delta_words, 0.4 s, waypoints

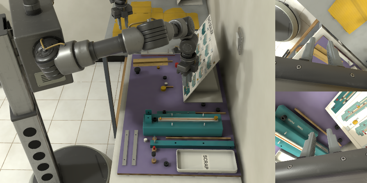R 173 996 1215, 0 100 0, 62 0 78, 27. L -137 988 1732, 0 100 0, 90 0 44, 28. Base. Camera 1973, -4 65 76, 100 6 0

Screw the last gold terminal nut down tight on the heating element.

R left 29 up 8 away 41 ccw 47 L right 0
